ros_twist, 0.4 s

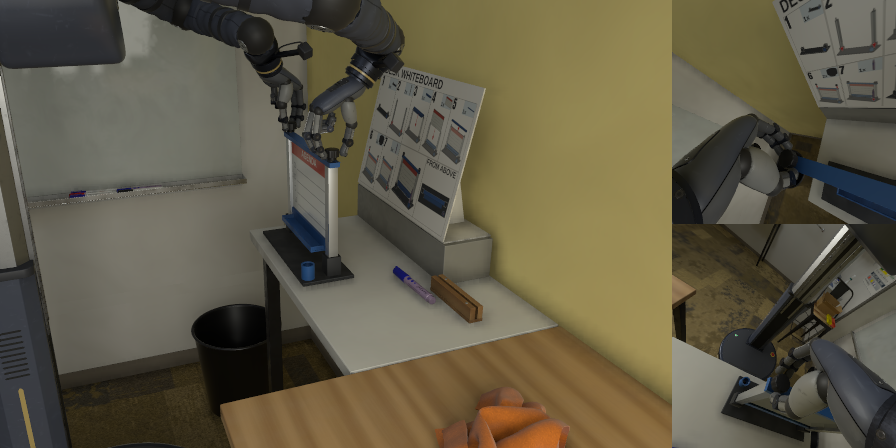R 480 -92 267, 0 0 -100, -99 14 0, 26, tips 15 26 125, 23 67 126, 6 67 125, -10 40 66, -21 39 60. L 487 164 267, 0 0 -100, -74 -67 0, 26, tips 15 -26 124, 24 -67 125, 6 -67 126, -10 -40 66, -22 -39 59. Camera 19 -1165 571, 37 85 -36, 92 -40 0

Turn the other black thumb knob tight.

right_twist: {linear: {x: 0.000, y: 0.000, z: 0.000}, angular: {x: 0.00, y: 0.00, z: -1.06}}
right_gripper: {position: 0.007}
right_thumb: {thumb_x: 0.003, thumb_y: 0.014, thumb_z: -0.006}
right_index: {index_x: 0.000, index_y: -0.006, index_z: -0.003}
right_middle: {middle_x: 0.000, middle_y: -0.004, middle_z: -0.003}
right_ring: {ring_x: -0.001, ring_y: 0.000, ring_z: -0.006}
right_little: {little_x: 0.001, little_y: 0.002, little_z: -0.004}
left_twist: {linear: {x: 0.001, y: 0.002, z: -0.002}, angular: {x: 0.00, y: 0.01, z: -1.03}}
left_gripper: {position: 0.007}
left_thumb: {thumb_x: 0.000, thumb_y: -0.009, thumb_z: -0.003}
left_index: {index_x: -0.002, index_y: 0.002, index_z: -0.001}
left_middle: {middle_x: 0.001, middle_y: 0.004, middle_z: -0.003}
left_ring: {ring_x: 0.000, ring_y: 0.000, ring_z: -0.002}
left_little: {little_x: 0.003, little_y: 0.000, little_z: -0.002}
